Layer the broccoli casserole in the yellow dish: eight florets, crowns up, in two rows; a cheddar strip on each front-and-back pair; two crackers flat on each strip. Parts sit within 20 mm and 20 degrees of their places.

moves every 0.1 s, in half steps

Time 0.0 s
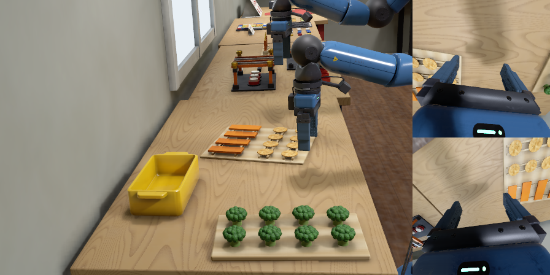C519 R557590682500600500466500406094e633556680 L558619566500600500466500406094e636576575

hold
R511500506500504506500
R528500518499508515500
R549500531500514519500
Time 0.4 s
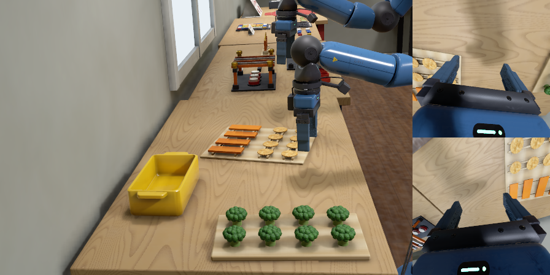C519 R561590684493600500462497408094e638560681 L558619566500600500466500406094e636576575

R571498540501518522500
R585498549502522520500
R590498551501524517500
R590500553499524515500
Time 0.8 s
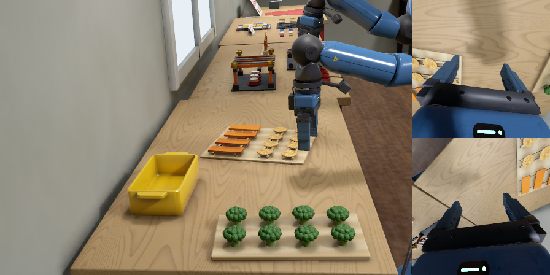C519 R580590695478597503447491415094e658571683 L558619566500600500466500406094e636576575

R590502553501524511500
R592506554500524506500
R594512552499524502500
R592520552499524497500
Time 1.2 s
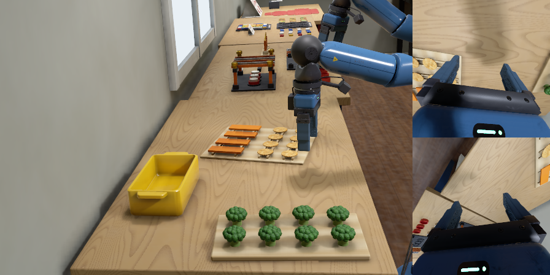C519 R600591707474596507433488426094e678577683 L558619566500600500466500406094e636576575

R592528552500524494500
R592532552499524491500
R593534550497524491500
R593534550497524489500
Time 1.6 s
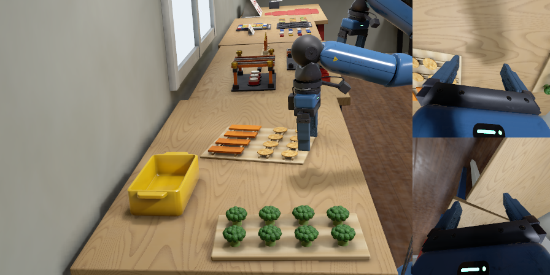C519 R621598718481598509420490440094e692579679 L558619566500600500466500406094e636576575

R593532550497524489500
R591526549497524489500
R586520545497522491500
R570514538496518492500
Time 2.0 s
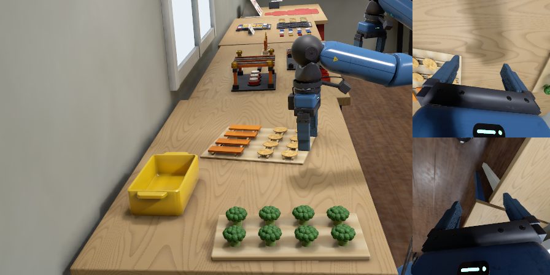C519 R640603728489599509411494455094e699578674 L558619566500600500466500406094e636576575

R549508529499514496500
R528504516501508496500
R511500506
hold
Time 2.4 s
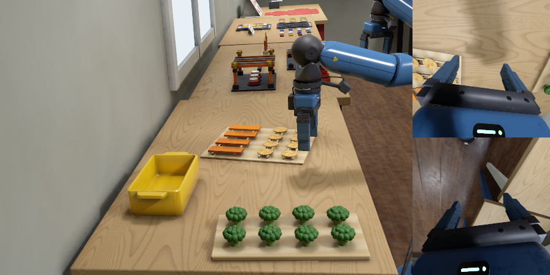C519 R646604731492599509409496459094e700578672 L558619566500600500466500406094e636576575

hold
hold
B502501500
B506503499
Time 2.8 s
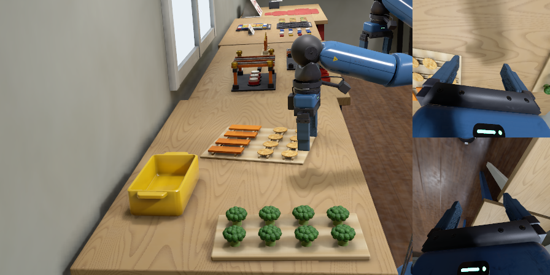C519 R645604731492599509409496459094e699578672 L558619566500600500466500406094e635576575

B511506497
B517510496
B523513496
B528515495
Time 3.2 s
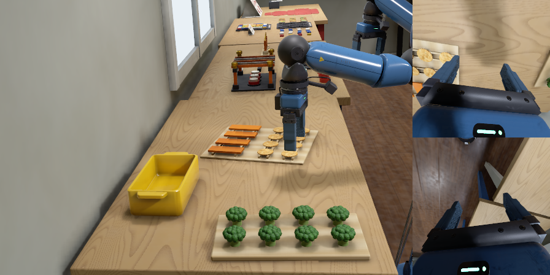C519 R637604730492599509408496460094e692578671 L548618566500600500464500407094e627576574

B531517494
B534519493
B536520493
B537520493
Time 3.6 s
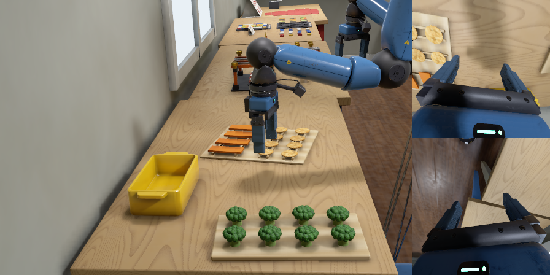C519 R624604729492599509407496462094e676578668 L531619567500600500463500407094e609576573

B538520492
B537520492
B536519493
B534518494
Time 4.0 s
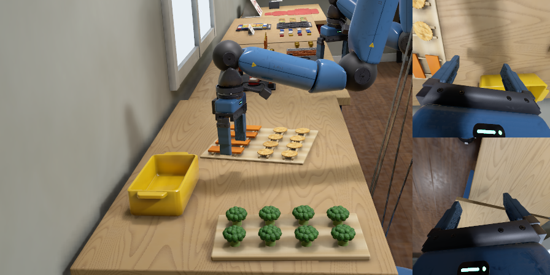C519 R605604728493599510407496465094e658578666 L509619568500600500460500408094e589576572

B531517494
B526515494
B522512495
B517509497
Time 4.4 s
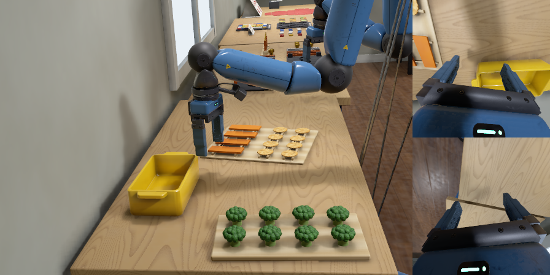C519 R594604727493599510406497466094e645578664 L495619569500600500459500409094e575576572

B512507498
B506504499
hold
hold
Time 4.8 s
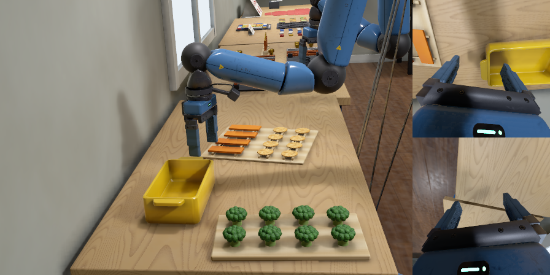C519 R592604727493599510406496466094e642578664 L492619569500600500459500409094e571576572

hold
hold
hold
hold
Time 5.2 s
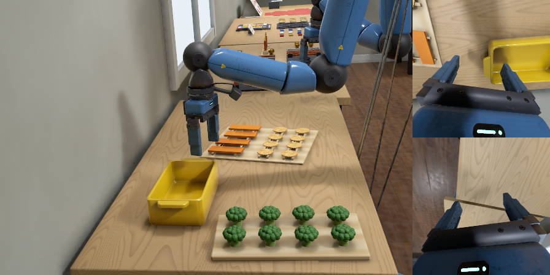C519 R592604727493599510406496466094e642578664 L493619569500600500459500409094e571576572

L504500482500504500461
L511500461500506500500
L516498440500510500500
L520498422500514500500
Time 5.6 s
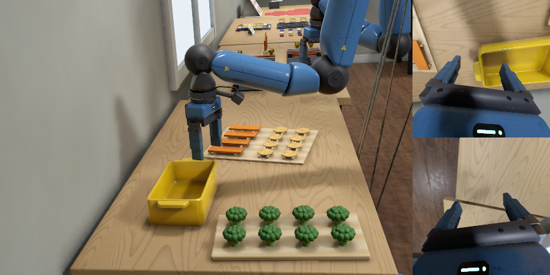C519 R592604727493599510406496466094e642578664 L495619559500600500453500412082e572577570

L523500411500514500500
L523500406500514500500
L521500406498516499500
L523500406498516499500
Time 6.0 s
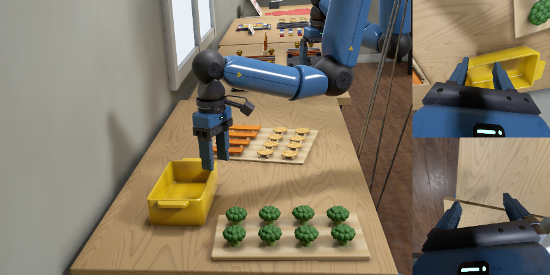C519 R592604727493599510406496466094e642578664 L500619538500600500443500418055e573577566

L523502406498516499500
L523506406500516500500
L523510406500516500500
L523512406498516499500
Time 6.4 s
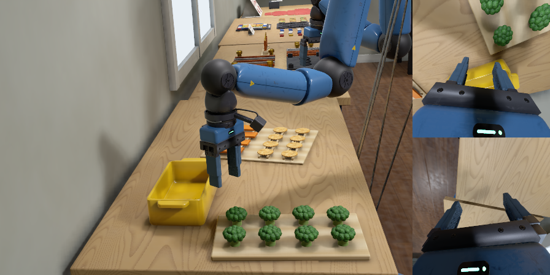C519 R592604727493599510406496466094e642578664 L505621518500600501433501426055e572576561

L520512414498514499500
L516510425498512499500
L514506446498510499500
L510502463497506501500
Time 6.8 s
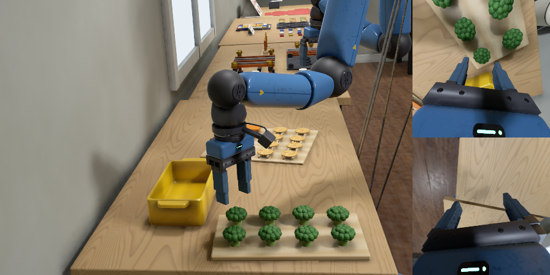C519 R592604727493599510406496466094e642578664 L509623503500600500427500432055e569574554

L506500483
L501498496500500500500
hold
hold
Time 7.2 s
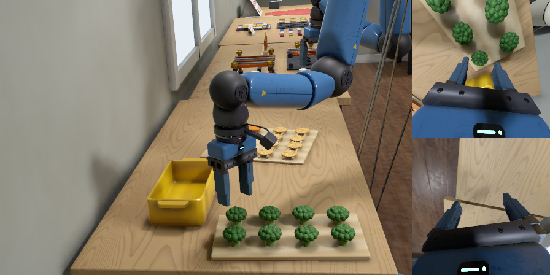C519 R592604727493599510406496466094e642578664 L509622502500600500427500432055e569574553

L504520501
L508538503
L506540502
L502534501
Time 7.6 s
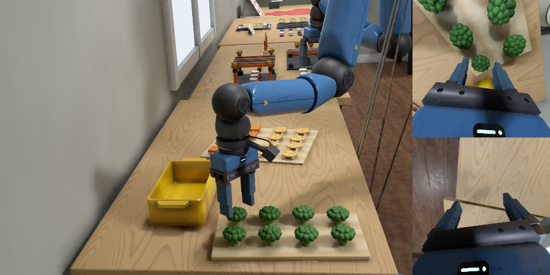C519 R592604727493599510406496466094e642578664 L510630502500600500427500432055e570574554

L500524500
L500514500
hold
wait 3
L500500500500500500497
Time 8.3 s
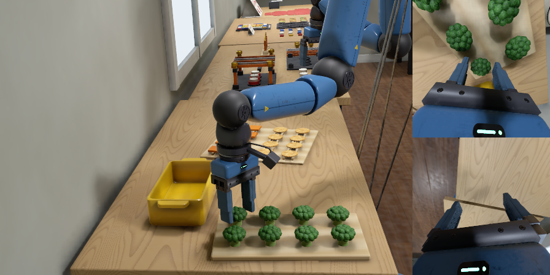C519 R592604727493599510406496466094e642578664 L510633502500600500427500432055e570574554

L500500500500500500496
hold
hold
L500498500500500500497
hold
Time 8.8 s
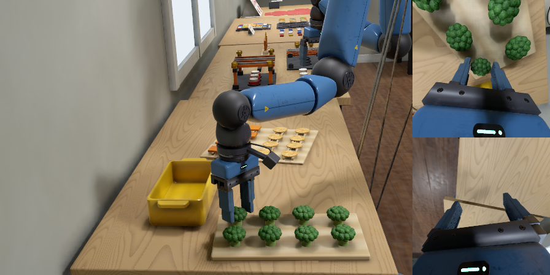C519 R592604727493599510406496466094e642578664 L510633502500600500427500432048e570574554

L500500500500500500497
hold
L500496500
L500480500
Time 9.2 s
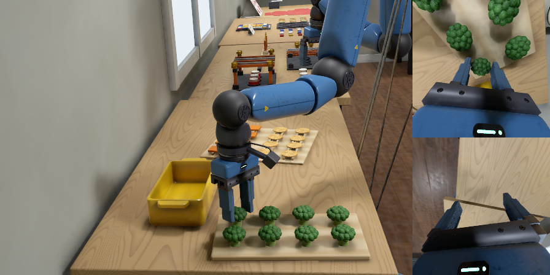C519 R592604727493599510406496466094e642578664 L510632502500600500427500432046e570574554

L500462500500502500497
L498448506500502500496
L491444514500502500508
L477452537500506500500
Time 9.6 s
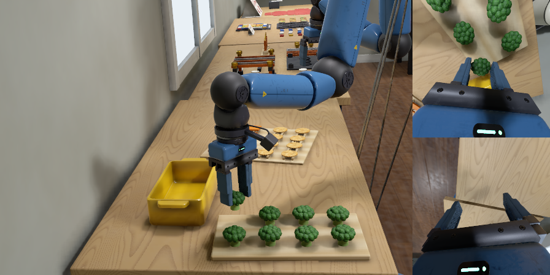C519 R592604727493599510406496466094e642578664 L509622503500600500426500433044e570574554

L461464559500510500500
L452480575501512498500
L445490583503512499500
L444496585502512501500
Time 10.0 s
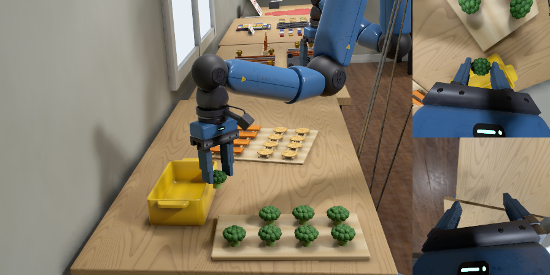C519 R592604727493599510406496466094e642578664 L499617519501600500420500439045e566574558

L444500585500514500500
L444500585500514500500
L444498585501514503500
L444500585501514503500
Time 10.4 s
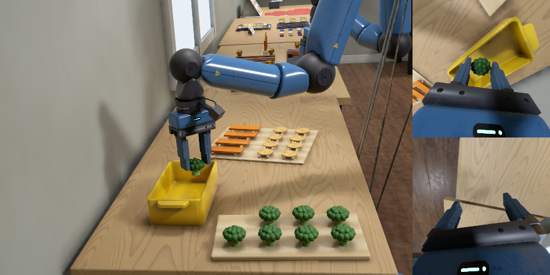C519 R592604727493599510406496466094e642578664 L488616535501600499415500447045e561573563

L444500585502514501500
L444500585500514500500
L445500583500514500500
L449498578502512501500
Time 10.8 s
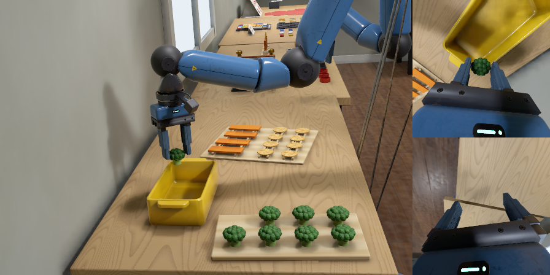C519 R592604727493599510406496466094e642578664 L474617557501600499409500458045e552570567

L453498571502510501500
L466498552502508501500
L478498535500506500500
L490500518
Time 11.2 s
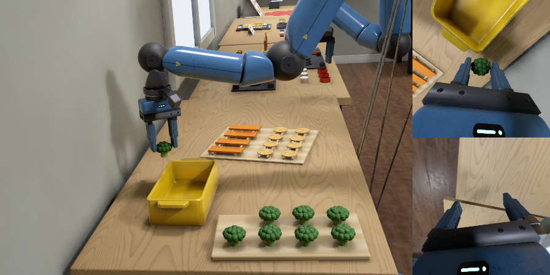C519 R592604727493599510406496466094e642578664 L466617569501600500407501464045e545566571

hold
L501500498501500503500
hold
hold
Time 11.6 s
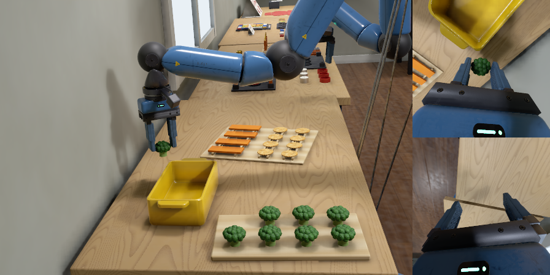C519 R592604727493599510406496466094e642578664 L466617569500600500407500464045e545566571

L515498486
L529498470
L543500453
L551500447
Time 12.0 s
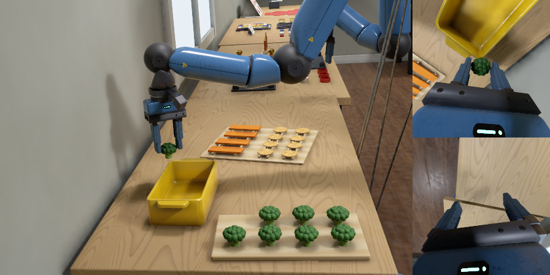C519 R592604727493599510406496466094e642578664 L470617565500600500407500464045e551569569

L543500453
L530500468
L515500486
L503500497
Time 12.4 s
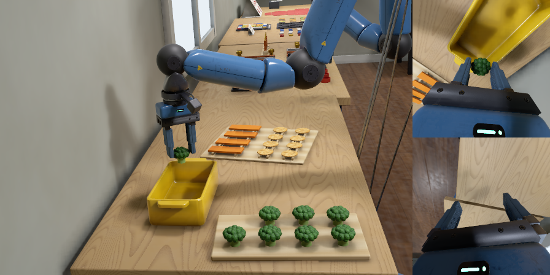C519 R592604727493599510406496466094e642578664 L479617556500600500407500464045e557571567

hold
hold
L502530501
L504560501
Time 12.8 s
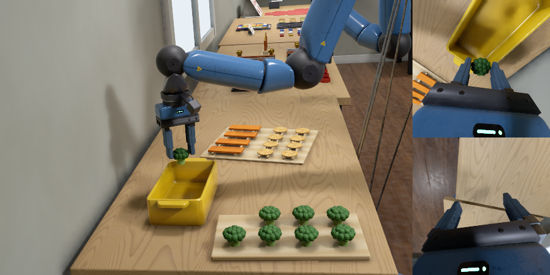C519 R592604727493599510406496466094e642578664 L478619556500600500407500464045e557572568

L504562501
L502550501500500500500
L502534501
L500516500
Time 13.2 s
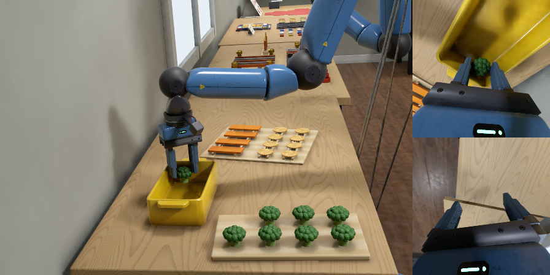C519 R592604727493599510406496466094e642578664 L479631556500600500407500464045e558572568

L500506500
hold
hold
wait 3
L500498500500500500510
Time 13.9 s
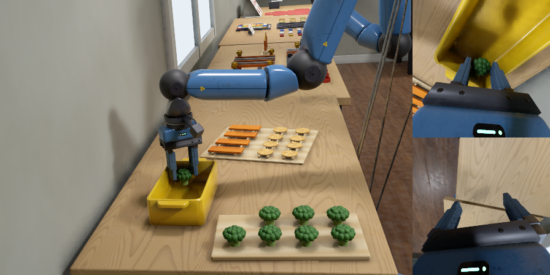C519 R592604727493599510406496466094e642578664 L479632556500600500407500464045e558572568

L500498500500500500505
hold
hold
L498488499
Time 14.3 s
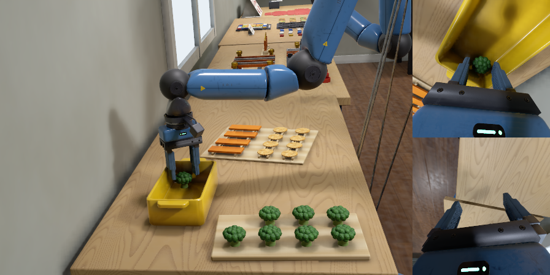C519 R592604727493599510406496466094e642578664 L479631556500600500407500464050e558572568

L500470500
L503458497
L506456494
L520464479
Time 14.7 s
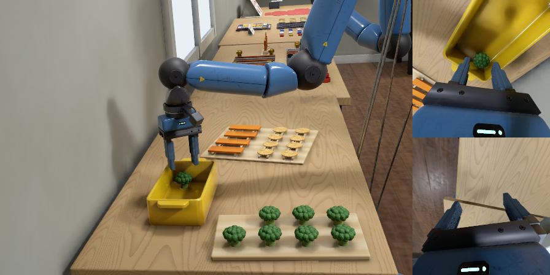C519 R592604727493599510406496466094e642578664 L479623555500600500407500464050e558572568

L537478458
L554490440
L564496427
L568498422
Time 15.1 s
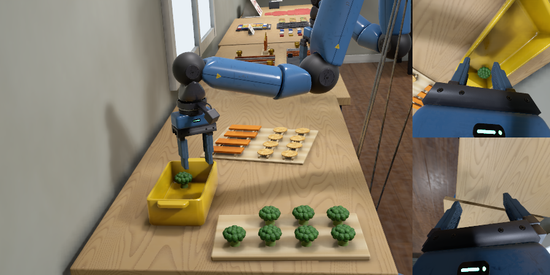C519 R592604727493599510406496466094e642578664 L490620543500600500407500464050e566575565

L568500422
L568500422
L571502420498498499500
L569504420
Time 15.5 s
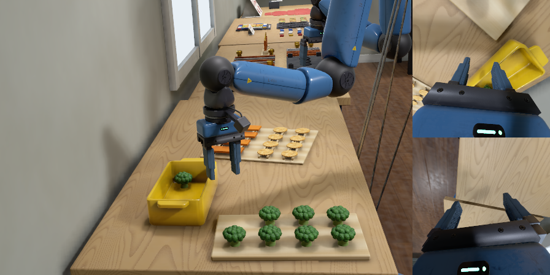C519 R592604727493599510406496466094e642578664 L506620525500600500407500463050e574577563

L568506422
L566508423
L564508428
L553506442
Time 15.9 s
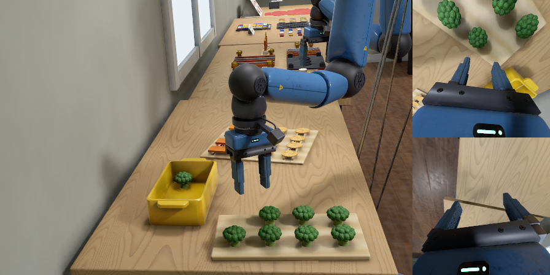C519 R592604727493599510406496466094e642578664 L520622509500600500407500463050e579577561

L537504458
L519502475
L508500490
hold
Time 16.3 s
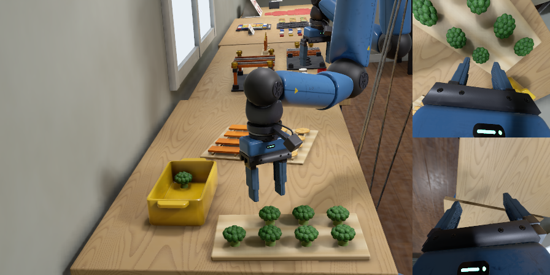C519 R592604727493599510406496466094e642578664 L526622502500600500407500463050e580577560

hold
hold
L502518501500500500505
L502536501
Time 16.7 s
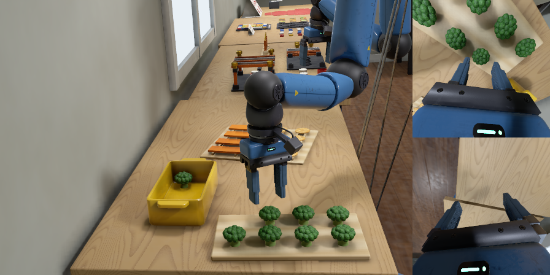C519 R592604727493599510406496466094e642578664 L526625502500600500407500463051e580577560

L501540503
L500532500
L500522500
L500514500
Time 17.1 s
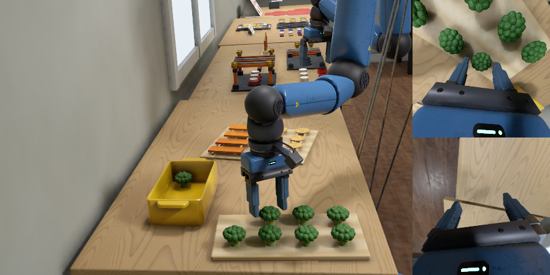C519 R592604727493599510406496466094e642578664 L526632503500600500407500463055e581577561

hold
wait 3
L500500500500500500497
L500500500500500500496
hold
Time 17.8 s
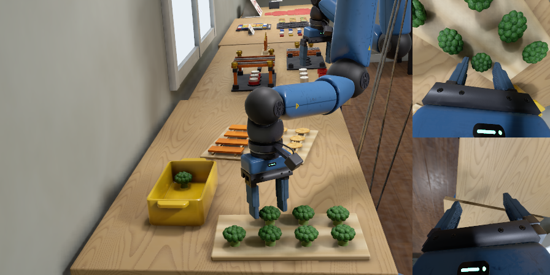C519 R592604727493599510406496466094e642578664 L526632503500600500407500463051e581577561

L500500500500500500497
hold
L500498500500500500497
hold
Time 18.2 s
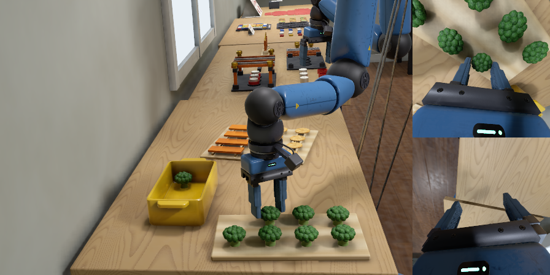C519 R592604727493599510406496466094e642578664 L526632503500600500407500463046e581577561

L500500500500500500497
hold
hold
L500496500
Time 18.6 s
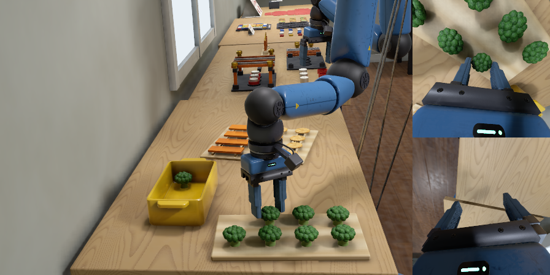C519 R592604727493599510406496466094e642578664 L526632503500600500407500463044e581577561

L500478500
L500458500
L493444502
L484438505
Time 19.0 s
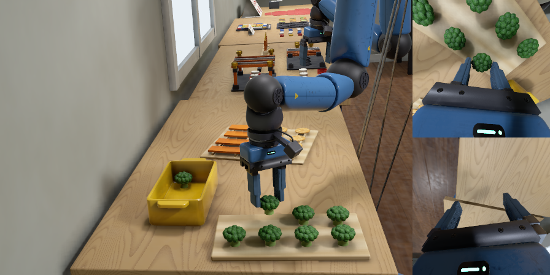C519 R592604727493599510406496466094e642578664 L526624503500600500407500463044e580577560

L460448514
L434466522
L415484529
L403496531
